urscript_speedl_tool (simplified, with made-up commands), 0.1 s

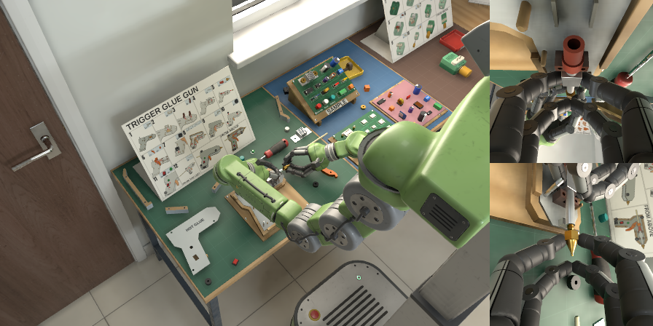R 149 1233 878, -84 54 7, -42 -71 57, 10, tips 18 -12 146, 18 14 146, -18 6 146, -18 -5 146. L 87 1211 825, 56 71 43, -61 0 79, 13, tips 18 14 145, 18 -15 146, -18 -5 145, -18 4 145. Base. Camera 2009, 0 81 58, 100 0 0

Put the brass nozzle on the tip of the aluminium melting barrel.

right: speedl(in_tool([0.017, 0.002, 0.011, 0.00, 0.00, 0.00]), a=5)
right: rq_move(255)
right: set_thumb([0.000, 0.000, 0.000])
right: set_index([0.000, 0.000, 0.000])
right: set_middle([0.000, 0.000, 0.000])
right: set_ring([0.000, 0.000, 0.000])
left: speedl(in_tool([0.000, 0.000, 0.000, 0.00, 0.00, 0.00]), a=5)
left: rq_move(255)
left: set_thumb([0.000, 0.000, 0.000])
left: set_index([0.000, 0.000, 0.000])
left: set_middle([0.000, 0.000, 0.000])
left: set_ring([0.000, 0.000, 0.000])
set_base([0.000, 0.000, 0.00])
